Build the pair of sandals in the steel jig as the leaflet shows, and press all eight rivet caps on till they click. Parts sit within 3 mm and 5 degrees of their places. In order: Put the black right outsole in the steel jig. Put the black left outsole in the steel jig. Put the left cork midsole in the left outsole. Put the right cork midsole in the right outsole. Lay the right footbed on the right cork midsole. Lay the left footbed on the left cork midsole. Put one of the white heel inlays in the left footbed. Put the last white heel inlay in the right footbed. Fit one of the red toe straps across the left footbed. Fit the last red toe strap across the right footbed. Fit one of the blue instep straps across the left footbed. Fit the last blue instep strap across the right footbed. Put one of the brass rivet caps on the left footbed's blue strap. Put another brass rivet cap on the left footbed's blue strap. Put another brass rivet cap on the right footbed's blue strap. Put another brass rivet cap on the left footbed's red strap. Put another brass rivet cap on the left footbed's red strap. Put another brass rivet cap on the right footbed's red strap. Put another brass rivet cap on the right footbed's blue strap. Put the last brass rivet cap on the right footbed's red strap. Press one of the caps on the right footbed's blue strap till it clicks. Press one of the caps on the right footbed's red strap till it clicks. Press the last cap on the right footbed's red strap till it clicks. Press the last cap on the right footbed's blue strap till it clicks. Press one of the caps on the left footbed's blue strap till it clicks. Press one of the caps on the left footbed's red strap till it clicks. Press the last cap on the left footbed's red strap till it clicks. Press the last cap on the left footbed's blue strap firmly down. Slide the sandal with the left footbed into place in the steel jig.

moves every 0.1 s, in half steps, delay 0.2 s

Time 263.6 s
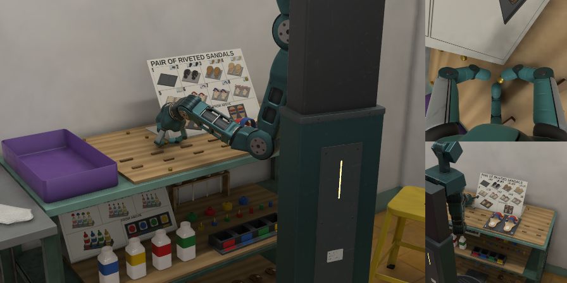C518 R454650709471586543548552429022t500481636i517510636m483510636e534627639

hold
Rt500504500i496498500m504498500
Rt500500499i498499499m502499499
Rt500502498i495497497m505497497
Rt500505496i492495494m508495494
Rt500506497i490494493m510494493
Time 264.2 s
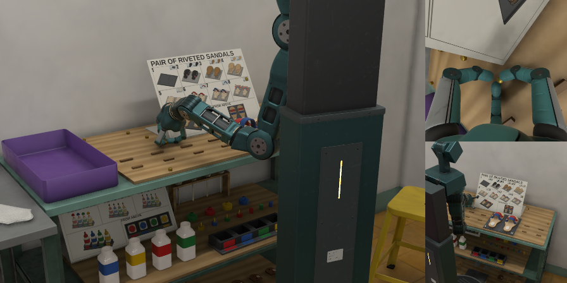C518 R455650709471586543548552429013t500486635i513508636m487508636e535627639

Rt500504498
hold
Rm509495493
Rt500495504i498499500m502499500
hold
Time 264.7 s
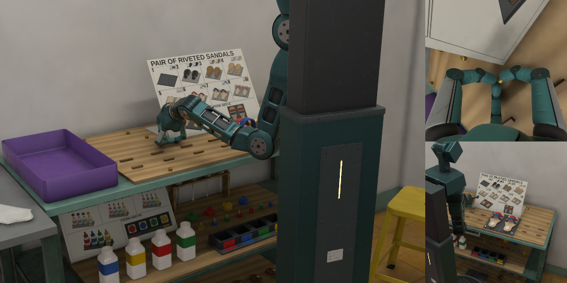C518 R455650709471586543548552429010t500491632i513508636m487508636e535627639

hold
Ri497499499
Rt500488507
hold
Rt500487507m503498499
Rt500486506
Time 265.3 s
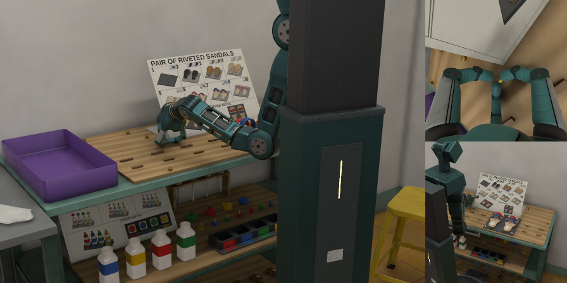C518 R455650709471586543548552429017t500480640i513508637m487508637e535627639

Rt500486505
Rt500486504
Rt500485503
Rt500485503
hold
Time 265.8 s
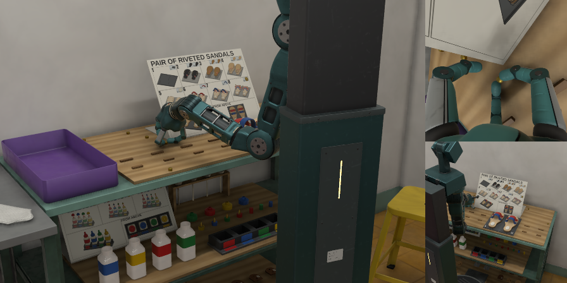C518 R455650709471586543548552429032t500458649i513508637m487508637e535627639

hold
R502484495t500482501
R510468487
R529468464498504501500
R552478448496510500500
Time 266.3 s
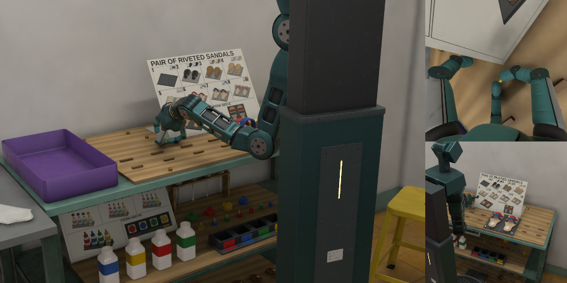C518 R455646707471586543548552429049t500432652i513508638m487508638e535628639

R573484461491526499500
R584484489486544497500t500498500
R584482515483556496500
R579482528483560496500
R575482534488562496500
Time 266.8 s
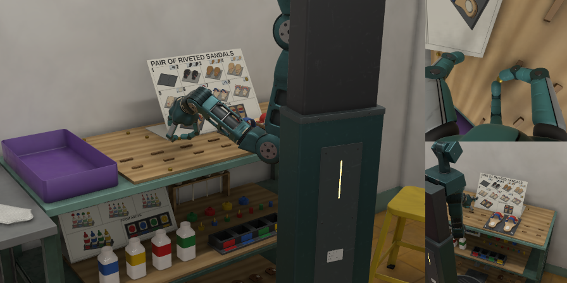C518 R474642701483590541527544414052t500428652i513508638m487508638e540629636

R575482536491562495500
R575480536495562493500
R575482536497562493500
R575482536501562491500
R575482536503562490500
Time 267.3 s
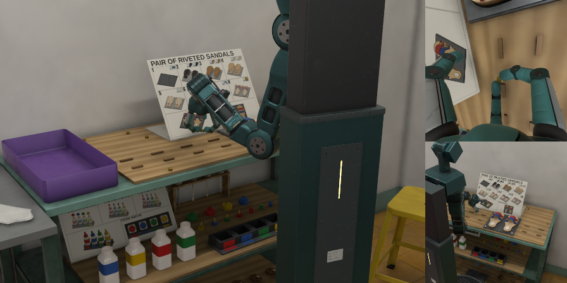C518 R492638709505593537484538409052t500427652i513508638m487508638e532626642

R575482536507562491500
R575482534511562491500
R571482531513556490500
R564484530513550490500
R549488523510538494500
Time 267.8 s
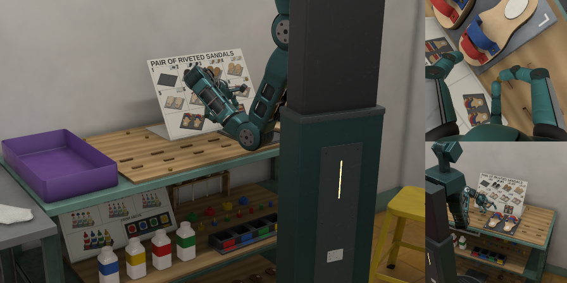C518 R512633717531590532442544432052t500427652i513508638m487508638e527623651

R532492515507526495500
R518496508505512496500
hold
hold
hold
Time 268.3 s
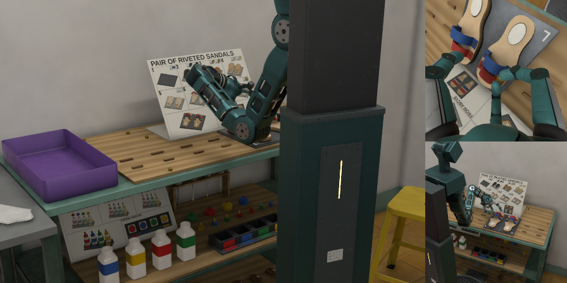C518 R522631722542586529429552452052t500427652i513508638m487508638e526622655

hold
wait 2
R497514499
R497528499
R499536498
R499536498
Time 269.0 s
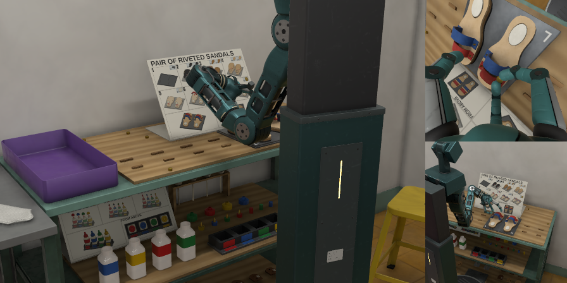C518 R522634722543586529429552452052t500427652i513508638m487508638e527622654

R500532500
R500526500
R500518500
R500512500
hold
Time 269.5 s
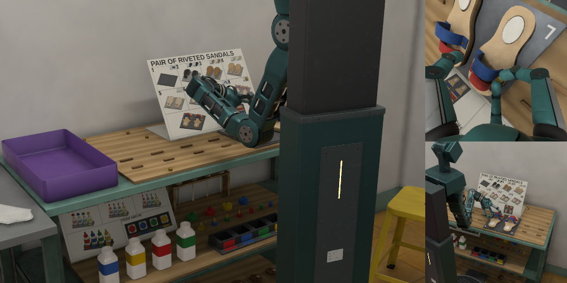C518 R522641721543586529429552452052t500427652i513508638m487508638e529623652

R500502500
hold
hold
Rt500499500i498499499m502499499
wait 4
Ri499499499m501499499
hold
hold
Ri501501500m499501500
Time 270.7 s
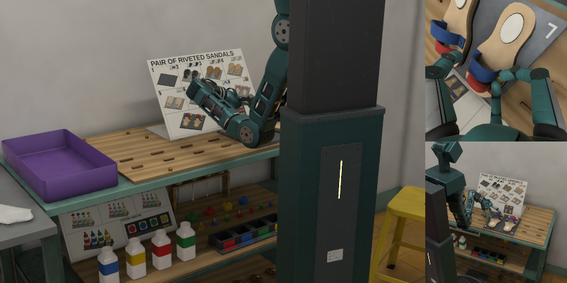C518 R522642721543586529429552452053t500426652i514508637m487508637e529623652

hold
Ri502501501m498501501
Ri502501501m498501501
Ri502501501m498501501
Ri502501501m498501501
Rt500499500i502501501m498501501
Ri502501501m498501501
Ri502501501m498501501
Rt500499500i502501501m498501501
Rt500500501i502501501m498501501
Ri502501501m498501501
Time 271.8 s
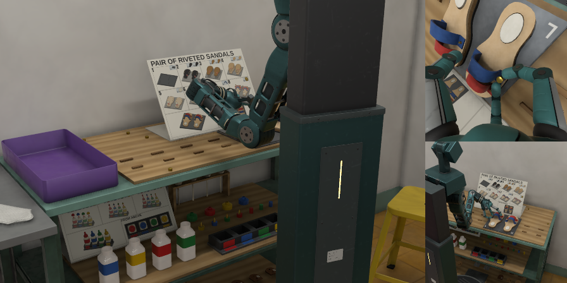C518 R522642721543586529429552452062t500425653i519511640m482510640e529623652

R500498500t500498500i514508506m486508506
R500486500i515508506m486508506
R500472500i515509504m485508505
R499460503i516509503m485509504
R501452502500502500500i516509502m484509503
R500456500t500498500i516509501m484509502
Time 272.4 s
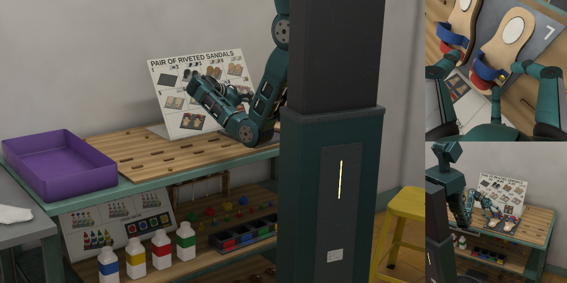C518 R522637721542586529429552451090t500423653i537521646m466520646e528623653

R500464500i516509500m484509501
R500480500t500498500i516509498m484509499
Ri516510497m483510498
R500500500i514508497m483510496
Ri511506498m486508497
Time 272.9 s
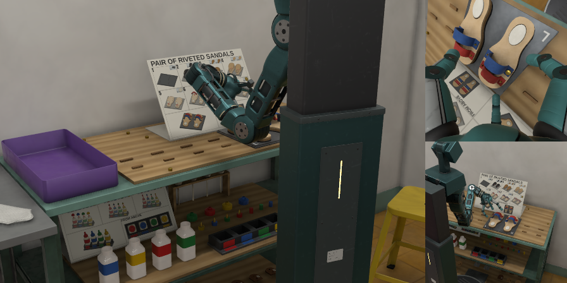C518 R522629721543586529429551452130t500420653i562536646m440534648e526621656

R498500496498498501500t500511500i489494506m509495505
R485500485493488503500t500517500i476486508m524486507
R468498470484474504500m522487506
R450498451477460507500i485491502m515491502
R437498437474450511500t500501500i489494501m511493501
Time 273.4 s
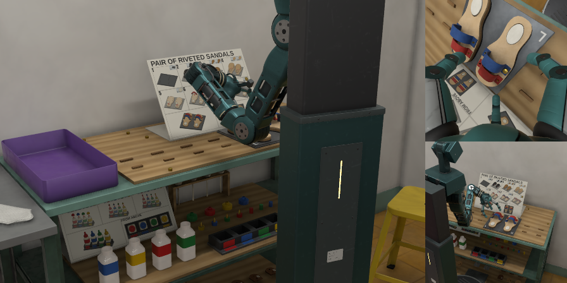C518 R517629717537589527435546440101t500436653i549528652m451528652e525622654

R431498431473442513500t500501500i490494498m511494498
R428496430474440515500t500505499i490494493m510494493
R427500428475440517500t500510499i490494488m510494488
R427504426477440518500t500513500i489494487m511494487
R426508425475442519500t500512500i490494491m510494491
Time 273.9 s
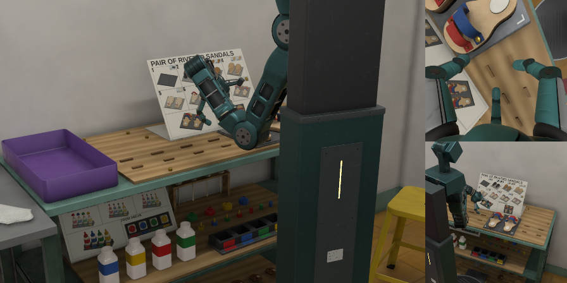C518 R498629699513597519472522407069t500445652i532518643m469518643e525623647

R427514422474444521500t500512496i490495496m509495496
R429520421472446522500t500512491i492495499
R430524419471450525500t500511487i495497499m505497499
R435522414467454524500t500512489i495497500m505497500
R441520410466458523500t500511494i497498500
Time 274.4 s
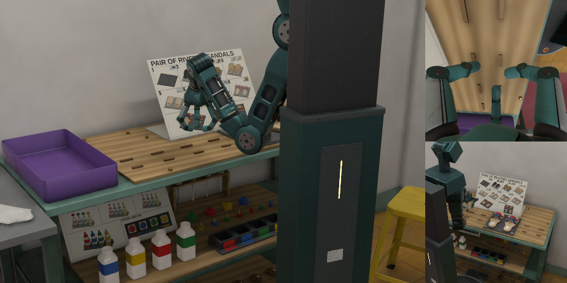C518 R480633680492600500514501401039t500463643i520512637m479512637e526625642

R449516407464460523500t500509497
R455514402464462523500t500506499
R465518404465466521500t500506500
R471526413469470519500t500502499i498499498m502499498
R482534440477480514500t500505497i493496495m508496495
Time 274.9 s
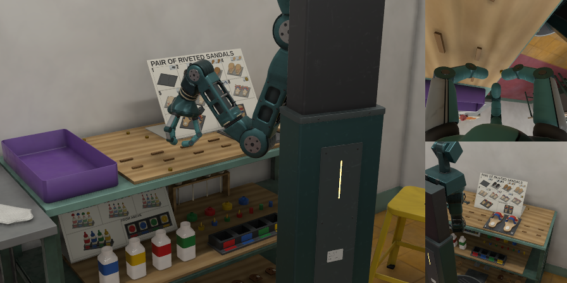C518 R467637654480592466550480416025t500477637i517510637m483510637e531627639

R490536470486492508500t500501500i499499500m501499500
R496524491493498503500t500504499i496498498m504498498
Rt500500502i504502503m496502503
R501502502t500500501
Ri504502502m496502502
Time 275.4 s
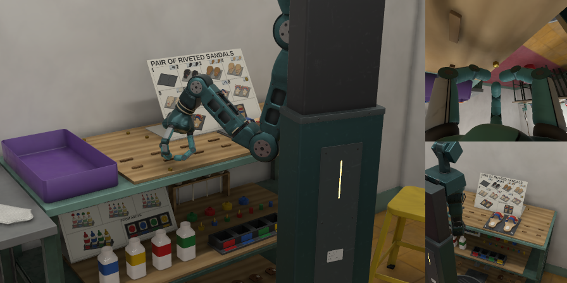C518 R464643645478586453560474424016t500482635i513508635m487508635e536628637

hold
hold
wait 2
R495514493
R493526488
R494528485
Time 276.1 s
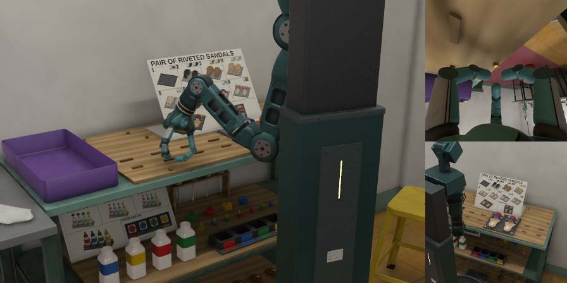C518 R464644645478586454559474424022t500481636i517510637m483510637e537628636

R495522487
R496516491
R497510493
hold
hold
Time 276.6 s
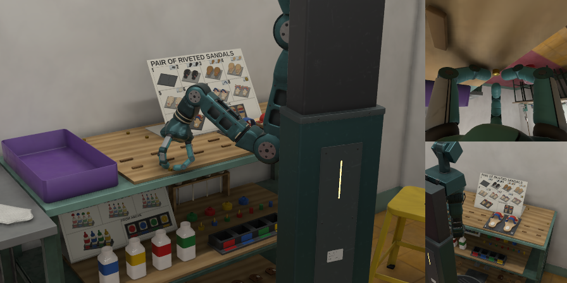C518 R463650642478586453559474424022t500481636i517510637m483510637e539629634

hold
R501502502
hold
R500502500
R500502500
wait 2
Rt500505501i496497500m504497500
hold
Rt500504500m504498500
Rt500502498i496498497m504498497
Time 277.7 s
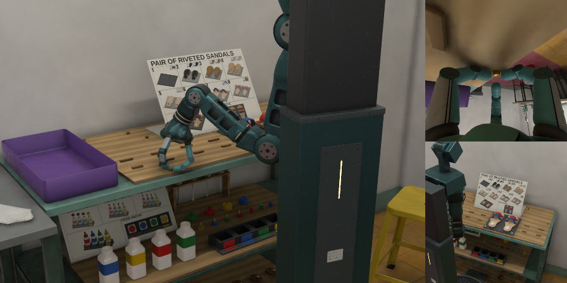C518 R463650642478586454559474424015t500485637i515508637m487508637e539629634

Rt500505496i492496495m507496495
Rt500507495i489494492m509495493
Rt500506496i491495494m505497496
Ri490494493m503498498
Rt500505497i491495494m499500501
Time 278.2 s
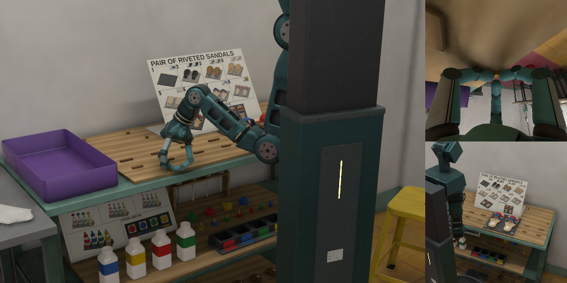C518 R463650642478586454559474424007t500486636i514508636m495503630e539629634

hold
Ri492495495
Rm504498501
Rm494503505
hold
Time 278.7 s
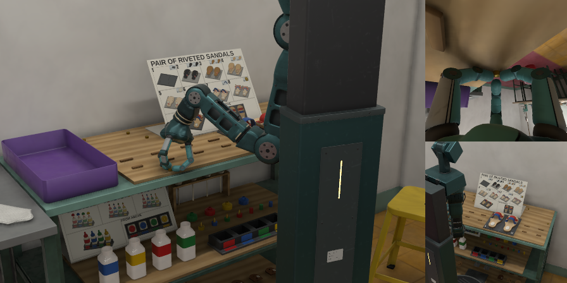C518 R463650642478586454559474424007t500486636i514508636m496502632e539629634

Rm494504505
Rm494504504
Rm493504504
Ri492495494m493504504
Rm493504504
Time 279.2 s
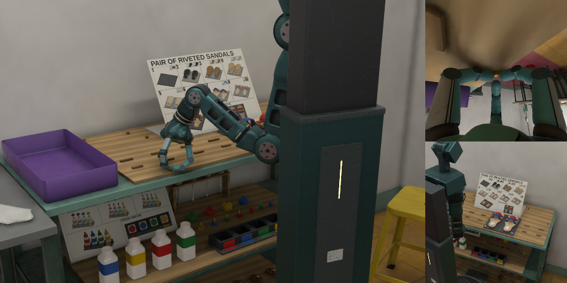C518 R463650642478586454559474424014t500486636i514508636m486508639e539629634

Rm493504504
hold
hold
R500480500m485509505
R500454504m485509504
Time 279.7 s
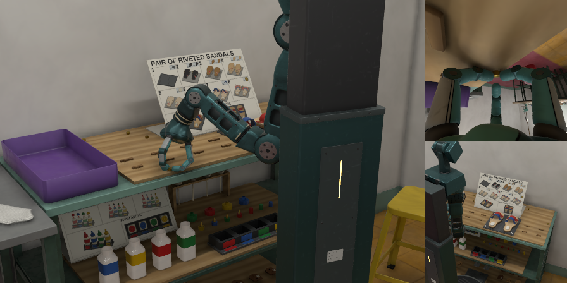C518 R463650642478586454559474424021t500486636i514508636m477513644e539629634

R502428514500502500500m484509504
R510418529500504500500m485509502
R518424553502508499500m487507502
R525444576501512497500m490506501
R533468590498514496500
